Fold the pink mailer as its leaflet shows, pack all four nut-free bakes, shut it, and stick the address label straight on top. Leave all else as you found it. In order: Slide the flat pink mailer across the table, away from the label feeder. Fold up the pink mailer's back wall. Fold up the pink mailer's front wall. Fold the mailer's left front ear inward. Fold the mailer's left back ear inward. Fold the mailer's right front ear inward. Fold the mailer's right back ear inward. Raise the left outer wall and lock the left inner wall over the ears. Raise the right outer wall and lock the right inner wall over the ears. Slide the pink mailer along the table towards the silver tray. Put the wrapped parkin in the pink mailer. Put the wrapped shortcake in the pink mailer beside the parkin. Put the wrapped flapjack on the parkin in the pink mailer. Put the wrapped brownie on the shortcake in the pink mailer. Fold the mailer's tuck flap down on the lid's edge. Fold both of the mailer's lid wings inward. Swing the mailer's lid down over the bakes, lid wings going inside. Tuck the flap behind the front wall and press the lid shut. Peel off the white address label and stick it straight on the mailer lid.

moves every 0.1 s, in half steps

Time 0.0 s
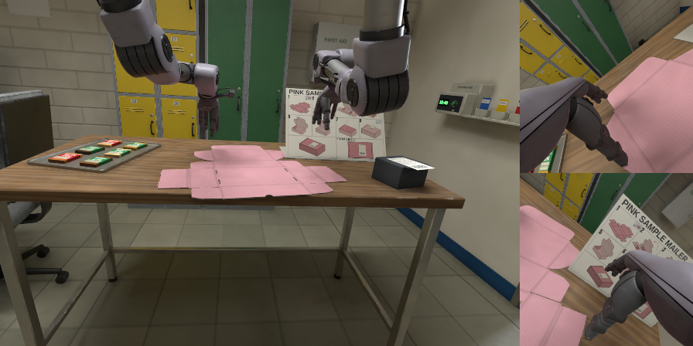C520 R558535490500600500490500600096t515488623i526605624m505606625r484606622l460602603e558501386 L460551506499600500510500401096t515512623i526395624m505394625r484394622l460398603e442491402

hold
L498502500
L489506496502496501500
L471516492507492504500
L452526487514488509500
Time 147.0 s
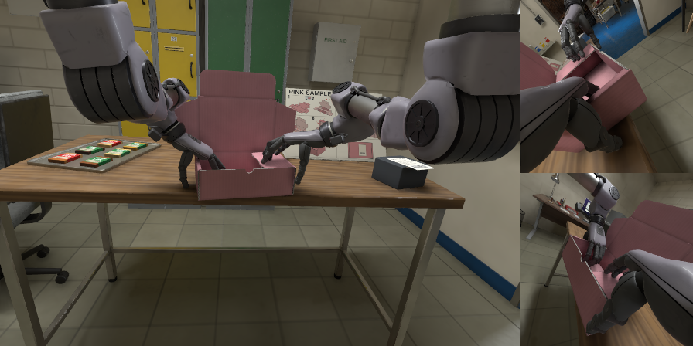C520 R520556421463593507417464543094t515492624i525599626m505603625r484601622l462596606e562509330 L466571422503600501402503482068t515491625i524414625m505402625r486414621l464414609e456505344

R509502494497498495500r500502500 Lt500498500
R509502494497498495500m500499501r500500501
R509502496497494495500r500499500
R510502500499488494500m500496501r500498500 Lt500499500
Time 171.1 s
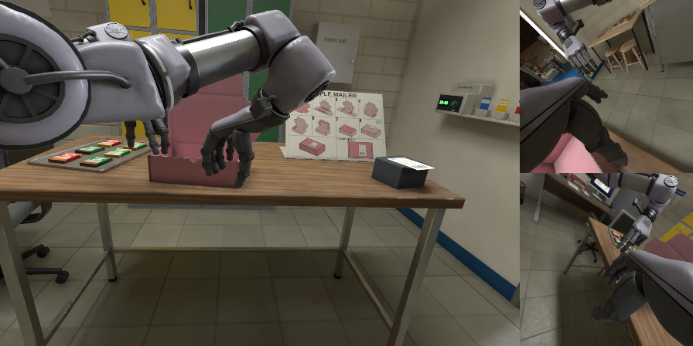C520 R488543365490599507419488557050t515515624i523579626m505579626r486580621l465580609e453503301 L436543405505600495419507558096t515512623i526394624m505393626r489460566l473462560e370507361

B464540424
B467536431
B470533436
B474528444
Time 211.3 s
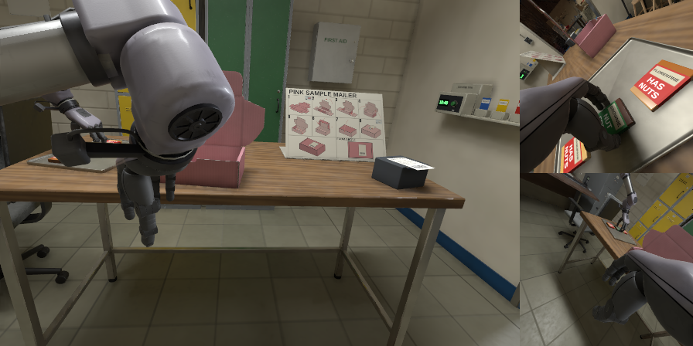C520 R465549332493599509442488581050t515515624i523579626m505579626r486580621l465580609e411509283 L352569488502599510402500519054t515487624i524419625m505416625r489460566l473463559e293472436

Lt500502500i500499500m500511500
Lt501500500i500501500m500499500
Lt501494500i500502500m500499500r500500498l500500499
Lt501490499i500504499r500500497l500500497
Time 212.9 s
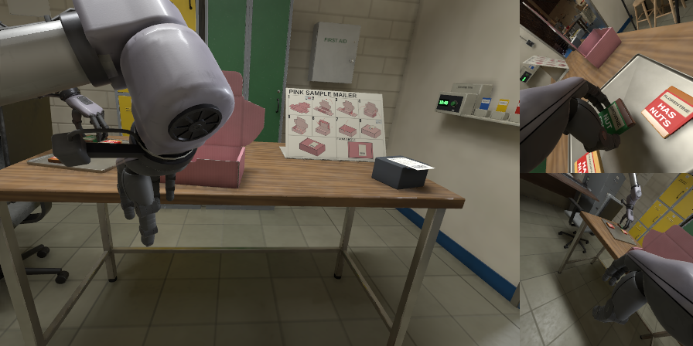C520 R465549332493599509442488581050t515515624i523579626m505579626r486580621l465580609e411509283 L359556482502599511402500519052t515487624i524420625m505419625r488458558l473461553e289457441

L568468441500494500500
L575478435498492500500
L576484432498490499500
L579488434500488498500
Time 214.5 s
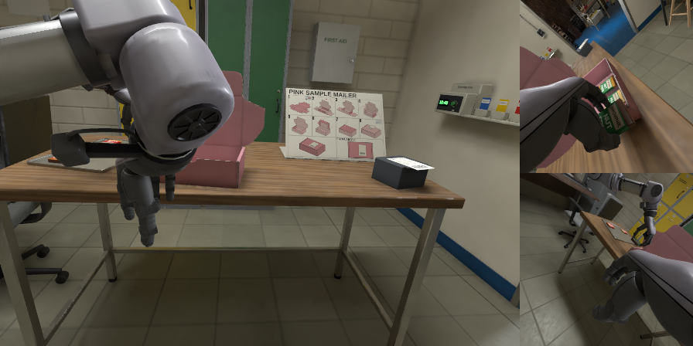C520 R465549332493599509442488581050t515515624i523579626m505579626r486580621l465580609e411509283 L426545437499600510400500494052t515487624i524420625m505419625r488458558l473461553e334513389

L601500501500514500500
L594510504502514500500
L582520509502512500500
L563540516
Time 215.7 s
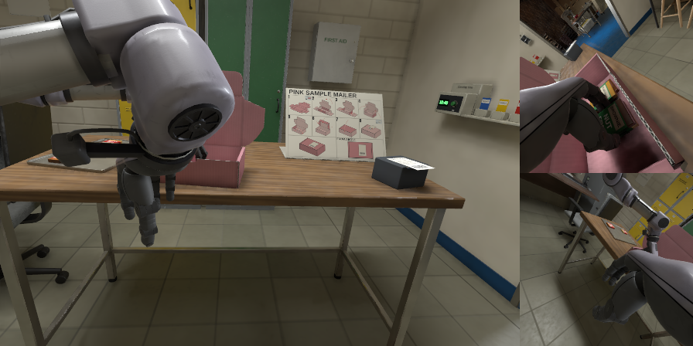C520 R465549332493599509442488581050t515515624i523579626m505579626r486580621l465580609e411509283 L451564442501599510400500504052t515487624i524420625m505419625r488458558l473461553e363507392

hold
Lt501494500i500503500m500502500
Lt500498500i500501500m500501500
Lt500501500i500499500m500499500
hold
Lt500501500i500499500m500499500
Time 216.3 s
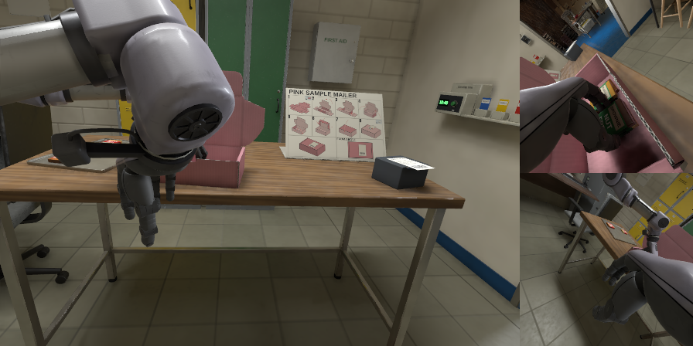C520 R465549332493599509442488581050t515515624i523579626m505579626r486580621l465580609e411509283 L451564442501599510400500504055t515488624i524419625m505418625r488458558l473461553e362507392

Lt500501500i500499500m500499500
Lt500504500i500496500m500496500r500501503l500501503
Lt500507500i501493500m500492500r500501505l500501504
Lt500508500i501492500m500492500r500502506l500501505
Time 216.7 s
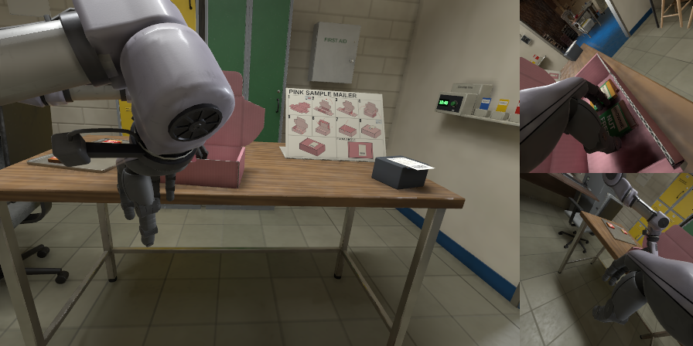C520 R465549332493599509442488581050t515515624i523579626m505579626r486580621l465580609e411509283 L451564442501599510400500504065t515493624i524413626m505412625r489459561l473462556e362507392

Lm500495500r500501505l500501504
hold
Lr500500502
Ll500500501
hold
L500494500
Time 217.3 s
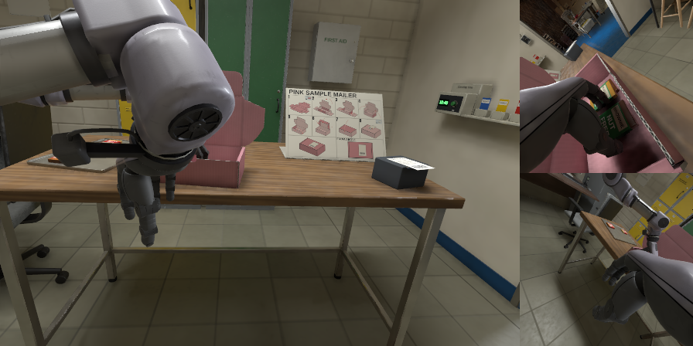C520 R465549332493599509442488581050t515515624i523579626m505579626r486580621l465580609e411509283 L451564442501599510400500504073t514497624i524409625m505409625r489460566l473463559e362507392

L495462495
L487428489
L476410479
L471414474
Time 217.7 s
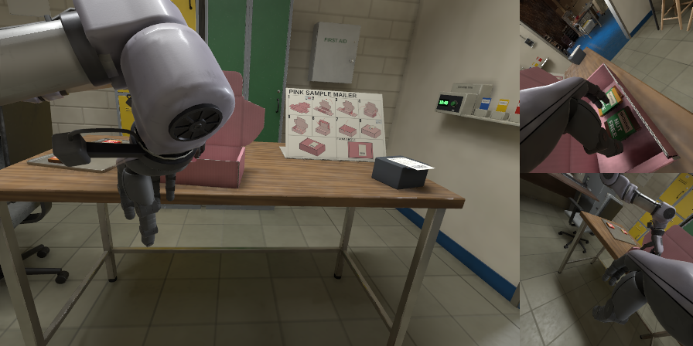C520 R465549332493599509442488581050t515515624i523579626m505579626r486580621l465580609e411509283 L448552439501599511400501504073t514497624i524409625m505409625r489460566l473463560e359509391

L479446480
L492480492
hold
hold
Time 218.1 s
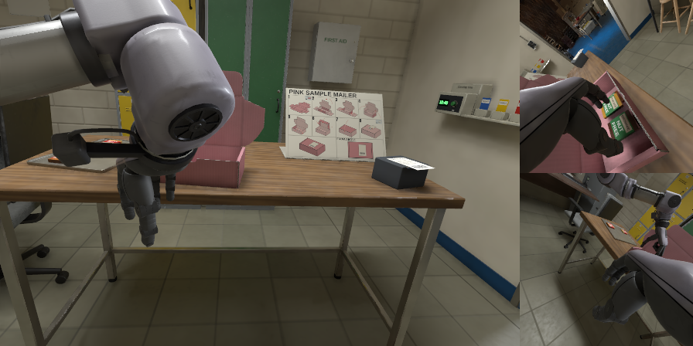C520 R465549332493599509442488581050t515515624i523579626m505579626r486580621l465580609e411509283 L446545437501599510400501504073t514497624i524409625m505409625r489460566l473463560e357510389

hold
Lt501502500i500498500m500499500r500500501
Lt501506501i501493501m500495501r500502513l500501505
Lt500511500i501491501m500490501r500493537l500499527
Lt500512499i501492500m500487500r497456553l496475546
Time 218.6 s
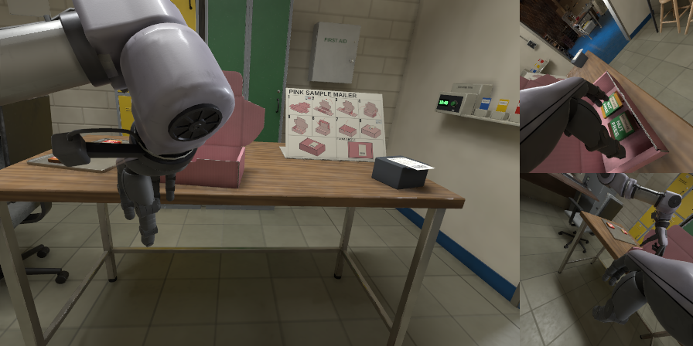C520 R465549332493599509442488581050t515515624i523579626m505579626r486580621l465580609e411509283 L446545437501599510400500504090t515506625i525401626m505402626r489460592l474465577e357510389

Lt500509498i501492498m500489499r495439542l489443540
Lr496448518l488441517
Lr497470500
Lr499487498l497485494
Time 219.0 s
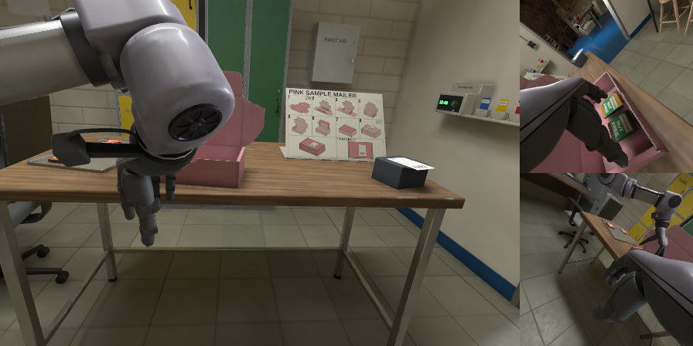C520 R465549332493599509442488581050t515515624i523579626m505579626r486580621l465580609e411509283 L446545437501599510400500504096t515513623i526394624m505394625r484398622l462406607e357510389

Ll498491496
R500490500e500492500 L500492500e502490500
R500476500e500476500 L500476500e502476500
R500460500e500462500 L500458502e502462500
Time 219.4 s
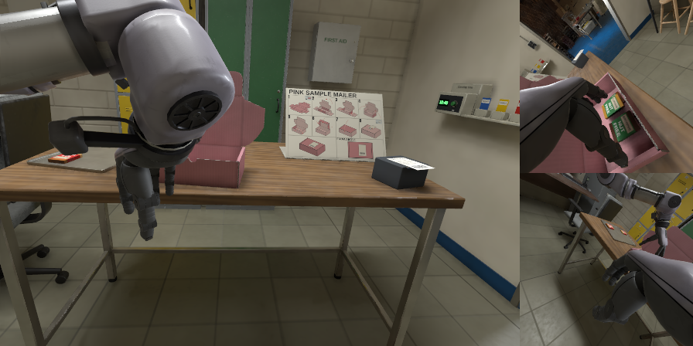C520 R465546332493599509442488581050t515515624i523579626m505579626r486580621l465580609e411507283 L446542437501599510400500504096t515513623i526394624m505394625r484394622l461399604e357508389

R500448500e500456500 L500448500e502456501
R500446500e502454500 L500446500e502454501
R500452500e502456500 L500452500e502456500
R500456500e500456500 L500454500e502456500
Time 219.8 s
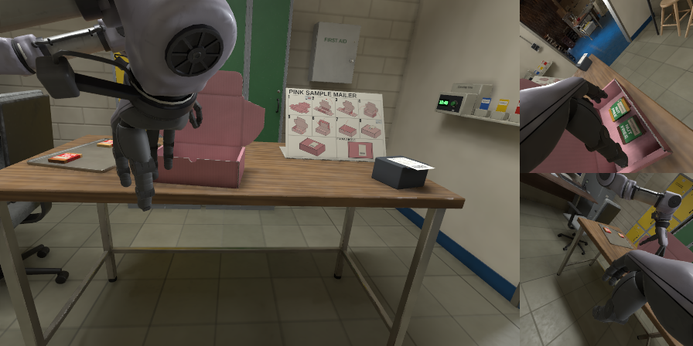C520 R465535332493599509442488581050t515515624i523579626m505579626r486580621l465580609e411498283 L446531437501599510400500504096t515513623i526394624m505394625r484394622l461399604e357499389

R500460500e500456500 L500460500e502456500
R500460500e500456500 L500460500e502456500
R500464500e500456500 L500464500e500456498
R500476500e500464500 L500476500e500466498
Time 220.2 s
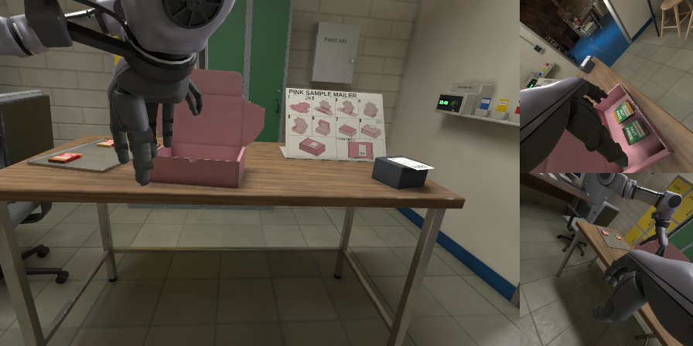C520 R466527332493599509442488581050t515515624i523579626m505579626r486580621l465580609e411489283 L446523437501599510400500504096t515513623i526394624m505394625r484394622l461399604e357490389

hold
hold
R500500500
hold
hold
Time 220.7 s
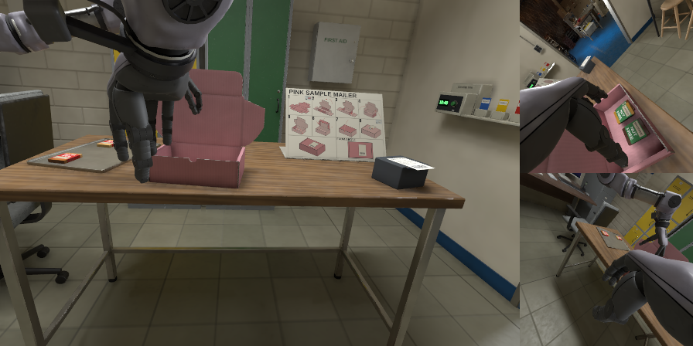C520 R465527332493599509442488581050t515515624i523579626m505579626r486580621l465580609e411487283 L446523437501599510400500504096t515513623i526394624m505394625r484394622l461399604e357488389

R502494483505524497500 L485492497501494494500
R504488464509546496500 L472484494503488485500
R501488451511558495500 L460482489502486481500
R503486454513560495500 L463478490502486481500
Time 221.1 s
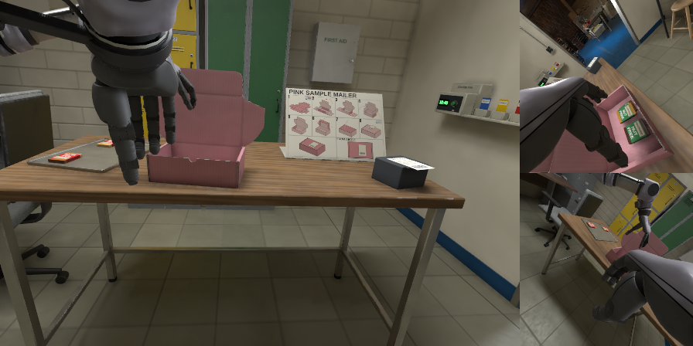C520 R466525326498599515465485592050t515515624i523579626m505579626r486580621l465580609e404490270 L441520436508599512400509498096t515513623i526394624m505393625r484394622l461399604e349490387

R504486458515560494500 L466476494504486481500
R504486456513558493500 L465478492504486481500
R502488456513558493500 L463480492502486481500
R504486456513560493500 L464478494502486481500
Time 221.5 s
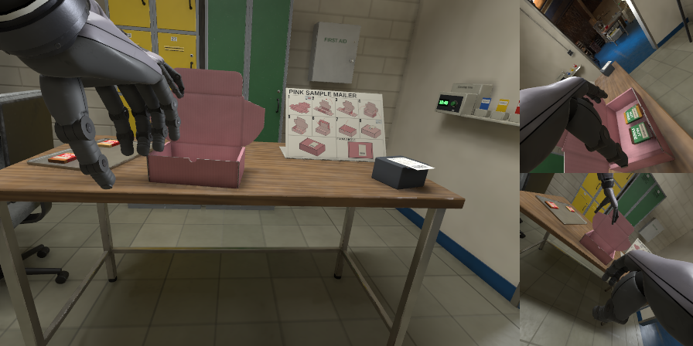C520 R468522318511597522505477597050t515515624i523579626m505579626r486580621l465580609e391490250 L434515434521597515403523488096t515513623i526394624m505393625r484394622l461399604e336492382

R502488456513558493500 L465480492502486481500
R504486458513558493500 L465480490504486481500
R502488458513558493500 L465480492504486481500
R504486458513560493500 L463480492504484481500
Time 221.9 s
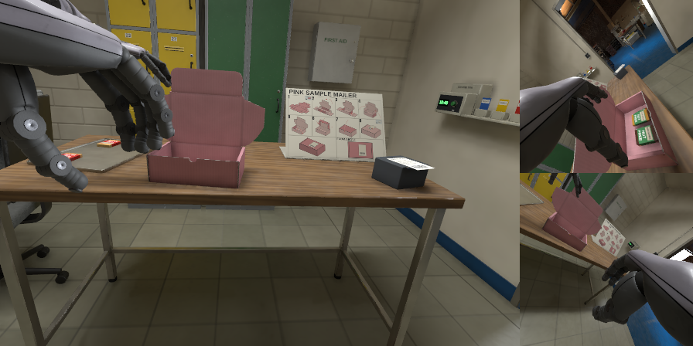C520 R469519309524594524542467585050t515515624i523579626m505579626r486580621l465580609e376487241 L428511433532593519409536479096t515513623i526394624m505393625r484394622l461399604e324492377

R504488458511560493500 L465480492502486481500
R505488460511560493500 L465480492502486481500
R503490460511560493500 L466480494504486481500
R503488462511556493500 L467482491504486483500
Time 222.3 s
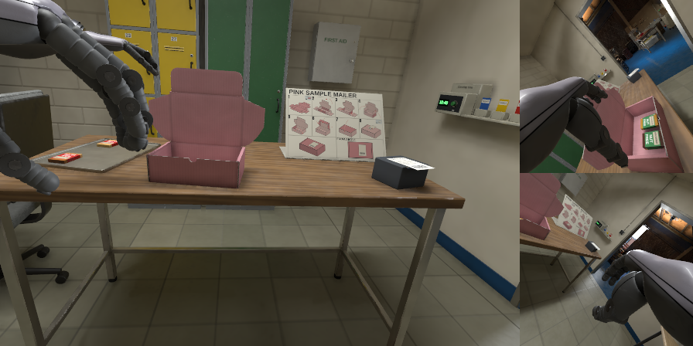C520 R470516300537591519571459557050t515515624i523579626m505579626r486580621l465580609e361486247 L421506432542587525417548471096t515513623i526394624m505393625r484394622l461399604e314491370

R502494475505536497500 L480490493502492489500
R502500491501516498500 L493496498
hold
hold
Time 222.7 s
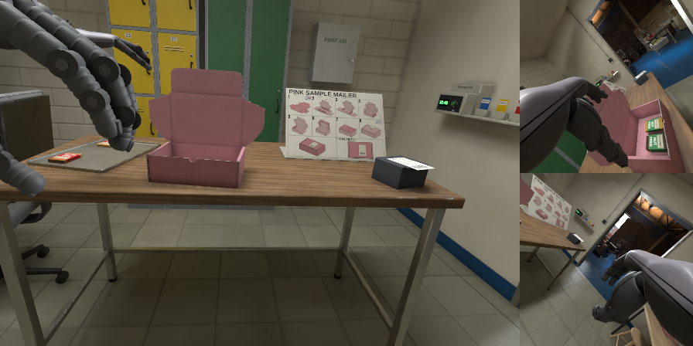C520 R471515297542589516578456544050t515515624i523579626m505579626r486580621l465580609e356486252 L418505431546585527421553468096t515513623i526394624m505393625r484394622l461399604e310490367

hold
hold
R502500500 L500500502
L500500502
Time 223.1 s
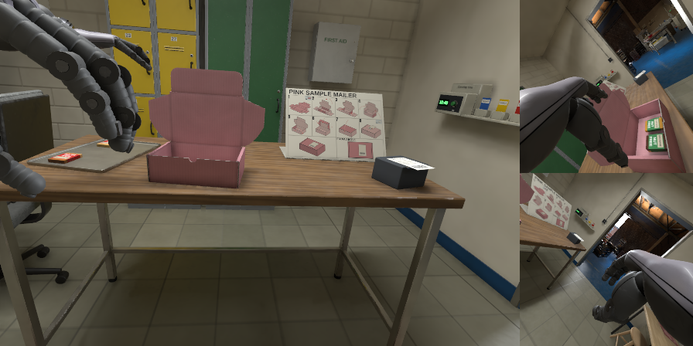C520 R471515297542589516578456544050t515515624i523579626m505579626r486580621l465580609e356486252 L418505431546585527421552468096t515513623i526394624m505393625r484394622l461399604e310490367

R502500500
hold
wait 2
B502499502
B506497509
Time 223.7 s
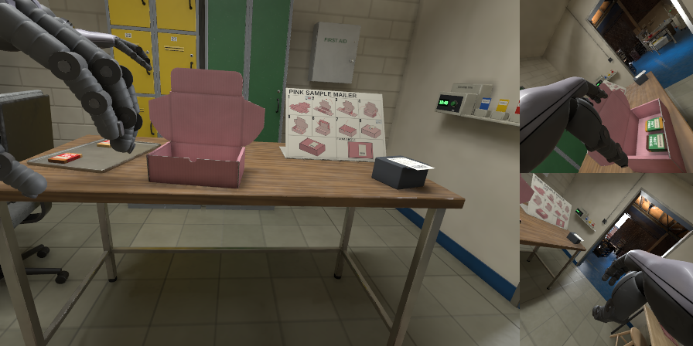C520 R471515297542590516578456544050t515515624i523579626m505579626r486580621l465580609e357486252 L418505431545585527421552468096t515513623i526394624m505393625r484394622l461399604e311490368

B513493519
B521490530
L504500501 B529486539
B536483548
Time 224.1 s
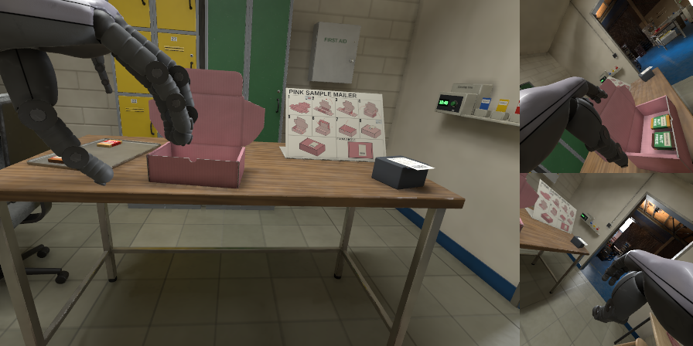C520 R481515307540590519575456550050t515515624i523579626m505579626r486580621l465580609e370486253 L418505436543585530424552462096t515513623i526394624m505393625r484394622l461399604e315490365

B541481556
L500500500500498500500 B547479565
B552477572
B556476577
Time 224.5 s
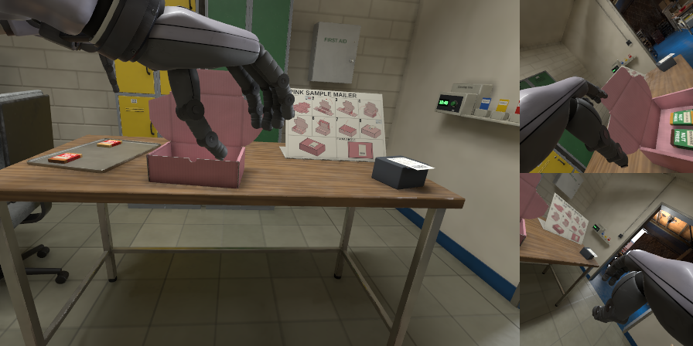C520 R501515332537590525565456562050t515515624i523579626m505579626r486580621l465580609e402486259 L416505448537585538432553449096t515513623i526394624m505393625r484394622l461399604e328490359

B559475581
B561474584
B561474584
B563474586
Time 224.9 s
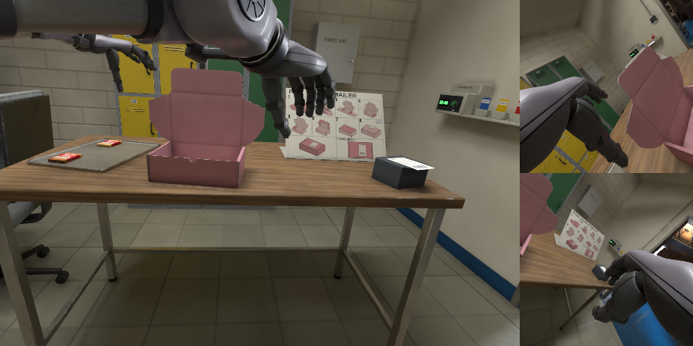C520 R520515370529590533548456576050t515515624i523579626m505579626r486580621l465580609e441486276 L410505463527585545446552434096t515513623i526394624m505393625r484394622l461399604e346490356

B561475583
L498500500 B559475580
B556476577
B553476574
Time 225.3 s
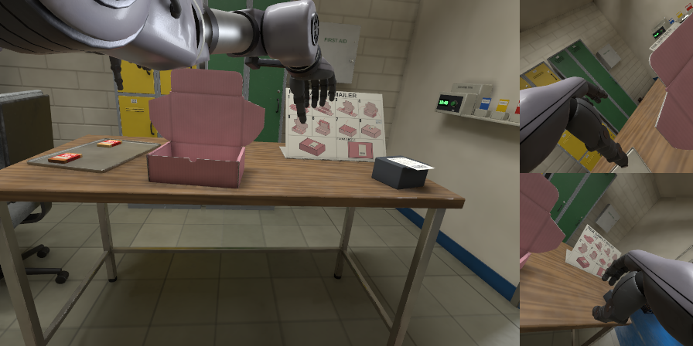C520 R530515411521590539529456585050t515515624i523579626m505579626r486580621l465580609e475486301 L402505476516585550463552424096t515513623i526394624m505393625r484394622l461399604e364490357

B549478569
B543481560
B538483552
B531485543
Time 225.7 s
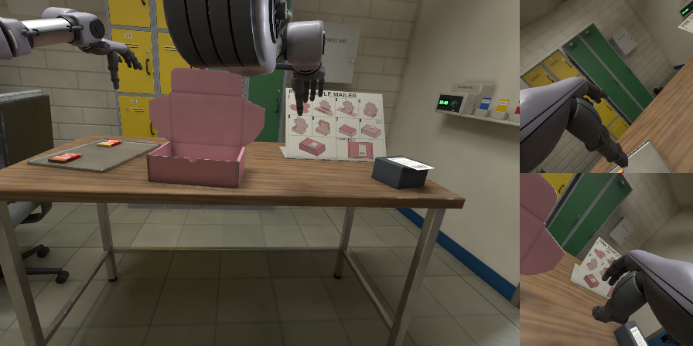C520 R531515443514590542514456589050t515515624i523579626m505579626r486580621l465580609e496486325 L393505484507585553477553418096t515513623i526394624m505393625r484394622l461399604e377490360

B524488534
B517492524
B510496514
hold
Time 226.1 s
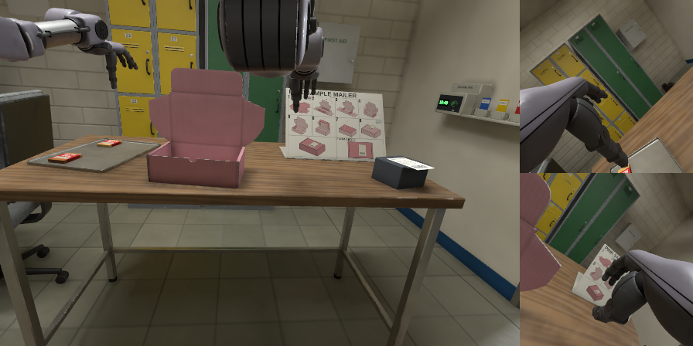C520 R530515457510590543507456589050t515515624i523579626m505579626r486580621l465580609e504486336 L389505487503585553483553417096t515513623i526394624m505393625r484394622l461399604e382490362

hold
hold
hold
hold
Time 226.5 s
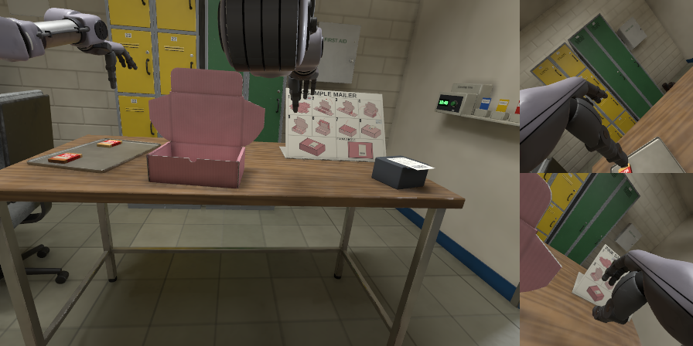C520 R529515457510589543507456589050t515515624i523579626m505579626r486580621l465580609e504486336 L389505487503585553483552417096t515513623i526394624m505393625r484394622l461399604e382490362

R481486505493496514500t500503500i500497500m500496500r500497500l501496500 L506510490491504478500t500492501i500503501m500504500r500503500l501503502
R462472511488494526500t500505500i500495500m500495500r500495500l501494500 L512520483481510455500t500489501i499506501m500507500r501506500l501505503
R450464516485492532500i499494500m500494500 L511522479477512446500t500487501i499509501m500510500r501509500l502508504
R450466516486490534500t500504500i499494500m500494500r500495500l501495500 L513524478474512444500t500488500i499510500m500511500r501510500l502509504
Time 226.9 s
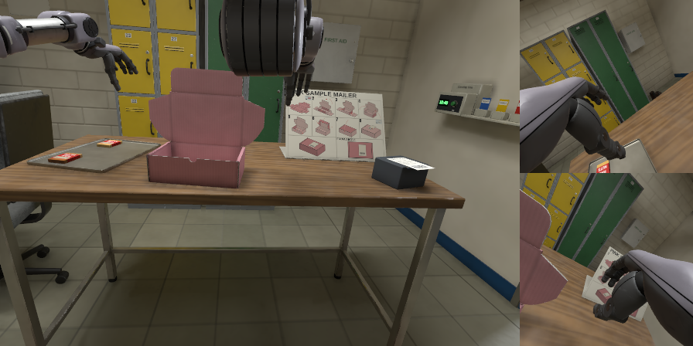C520 R523511459496593537509463592041t515519624i523575626m505575626r487576621l466575609e503488341 L391508484526586543491547412086t515502624i525401626m505400625r484400622l462405607e370488362

R452464514484490535500t500504500r500495500 L517528477474512442500t500489500i499510500m500511500r501511500l502509503
R452466514483490533500 L516528480476512442500t500489500i499510500m500511500r501511500l502509502
R450466514485492532500t500503499i500497499m500498499 L513528478476512444500t500489500i499510500m500511500r501511500l502510500
R452468514486492534500t500509498i500494499m500497499 L515528478476512444500t500488500i499511500m500511500r501511500l502510500
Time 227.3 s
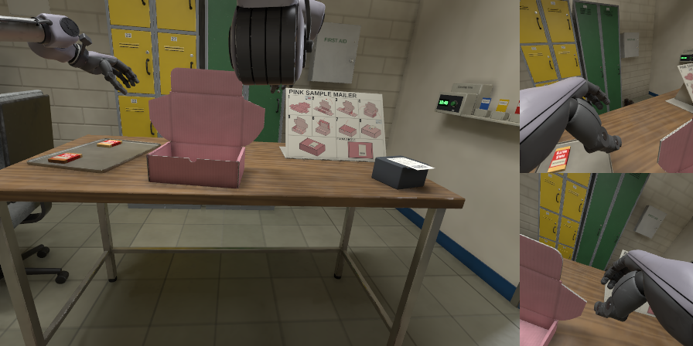C520 R511504461472592526510476596033t515522624i523570625m505570625r487571621l467572609e505491350 L396513479562575525499532405059t515489624i524414626m505414625r486414622l464417610e353482363

R452466515486490534500t500501500i500501500m500501500 L517532477474512442500t500489500i499511500m500511500r501511500l502509499
R452468515484490535500i500502501m500501501 L518532479474512442500t500491500i499511500m500511500r501511500l501505500
R450468516483492533500 L518530479476512444500t500498500i500505500m500506500r500505500l501504500
R450470514483492533500i500501500 L517532477476512444500t500498500i500505500m500505500r500505500l501504500
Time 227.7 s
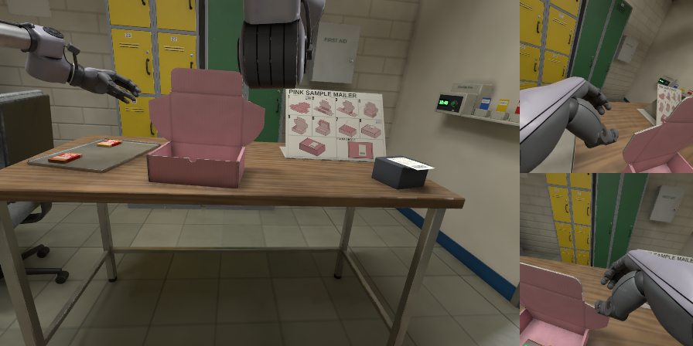C520 R500497464449585514509489599031t515524624i523570626m505570626r487571621l467572609e507492360 L401519473588546507501514401036t515478624i523427626m505427625r487427622l466426609e343477369

R452470515486490534500 L518530479477512446500t500501500i500502500m500500501r500504500
R456470515487490532500 L520530481477512448500t500496499i500504499m500501500
R473480508491494521500 L514518489486508466500t500501500i500502500m500501500
L505508495t500501500i500501500
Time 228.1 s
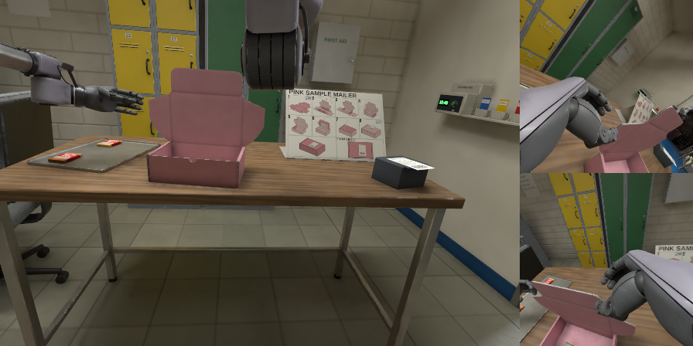C520 R491491466432574503504500600032t515524624i523570625m505570626r487571621l467572609e508493368 L405523470599515497496500400032t515476624i523430625m505429625r487430622l467429609e346480375

L500502498500500498500t500497500i500502500m500502500
Lt500500501i500501500
Lt500499500i500501500
R496502501t500501500i500499500m500499499r500499500l500498500
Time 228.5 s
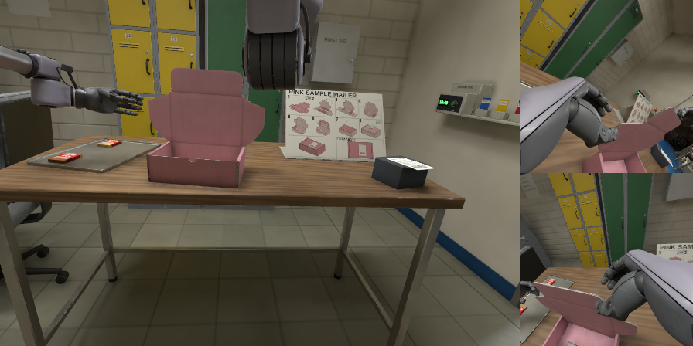C520 R491491466432573502504500600032t515524624i523570625m505570626r487571621l467572609e508493368 L405523469599514497497500400031t515476624i522431625m505430625r487430622l467429609e347481376

R485514506 Lt500499500
R473526506498500500500m500499500
R465534506
R462536503
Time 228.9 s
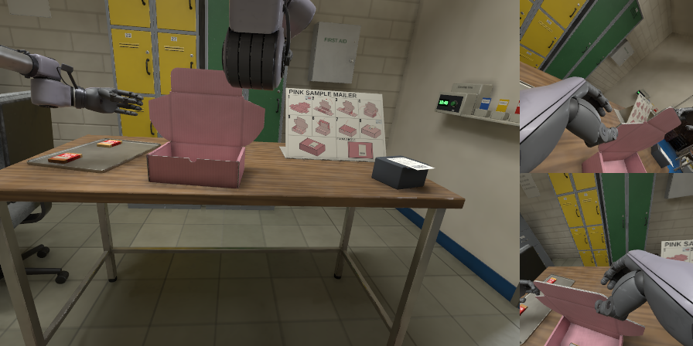C520 R487494467432573502504501600030t515525624i522570625m505569625r487570621l467570609e498493369 L405523469599514497497500400030t515476624i522431625m505430625r487430622l467429609e347481376

R462540503
R466536502
R480522501
R492508500
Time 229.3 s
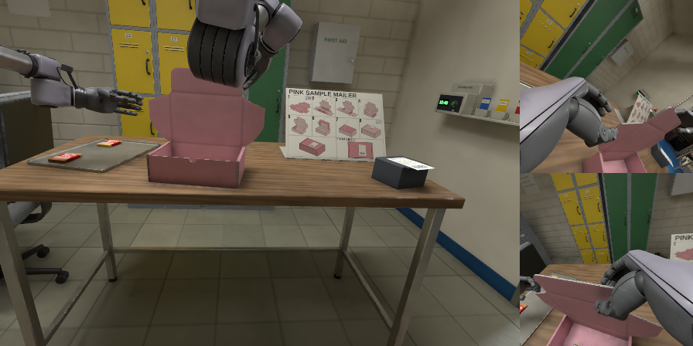C520 R480502467432573502504501600030t515525624i522570625m505569626r487570621l467570609e486492369 L405523469599514497496500400030t515475624i522431625m505430625r487430622l467429609e347481375

hold
R500500500
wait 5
Rt500502500i500496500m500496500r500497500l501497500
Rt500504500i500495500m500494500r500496500l501495500
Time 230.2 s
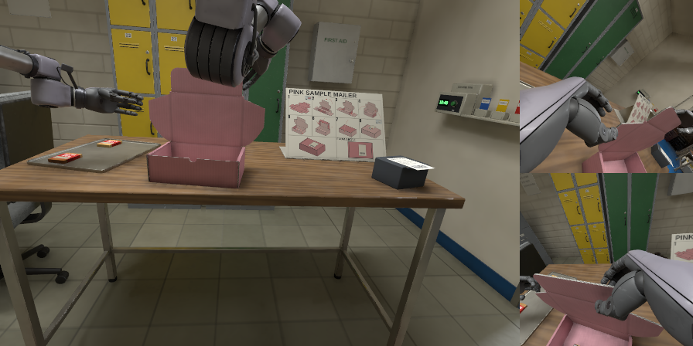C520 R480502467432573502504501600029t515525624i522569625m505568626r487569621l467569609e486492369 L405523469599514497496500400030t515475624i522431625m505430625r487430622l467429609e347481376

Ri499495500r500496500
Rt500504501i499495500m500494500r500496500l501495500
Rt500503500i499495500m500494500r500496500l501495500
Rt500504500i499494500m500494500r500496500
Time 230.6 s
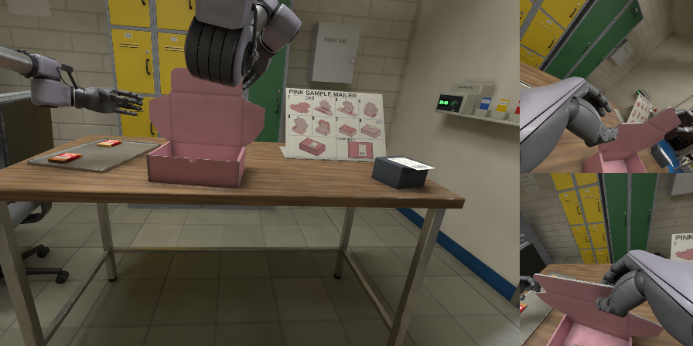C520 R480502467432573502504501600017t515530625i522562626m505561626r488564621l469563609e486492369 L405523469599514497496500400030t515475624i522431625m505430625r487430622l467429609e347481376

Rt500505500i499494500m500494500r500496500l501495500
Ri499494500m500494500r500496500l501495500
Rt500505500i499494500m500494500r500496500l501495500
Rt500505500i499494500r500496500l501495500
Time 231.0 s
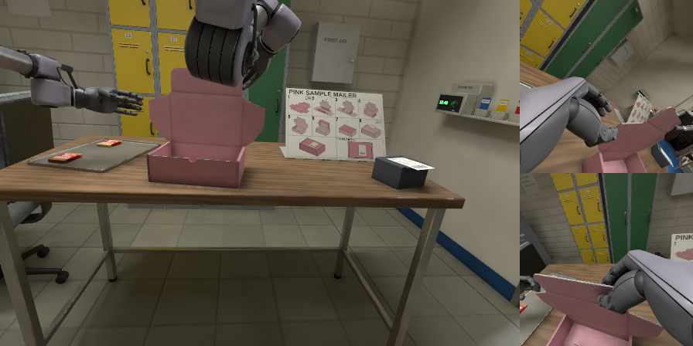C520 R480502467432573502504501600005t515535625i521555626m505553626r488559621l470557609e486492369 L405523469599514497496500400030t515475624i522431625m505430625r487430622l467429609e347481376

Rt500505499m500497499r500496500l501495500
Rt500502499i500497499r500495500l501495500
Rt501511496i499493497m500495498r501493500l501494500
Rt502521491i499489494m500493496r501492500
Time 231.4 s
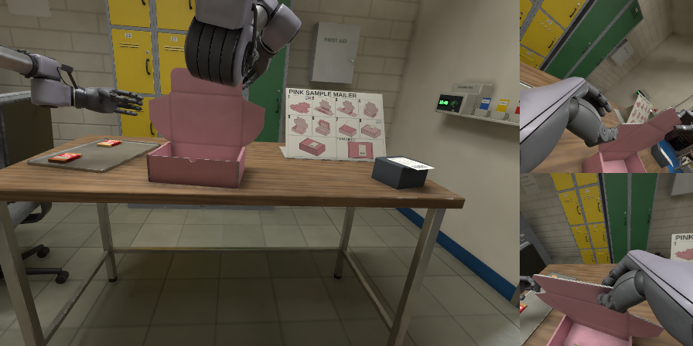C520 R480502467432573502504501600000t515537624i521551626m505552626r489553622l471551610e486492369 L405523469599514497496500400030t515475624i522431625m505430625r487430622l467429609e347481375

Rt503528487i499486493m500491495l500497499
Rr500496498l500497499
Rr500495498
Rt504526488i499486494l500499500
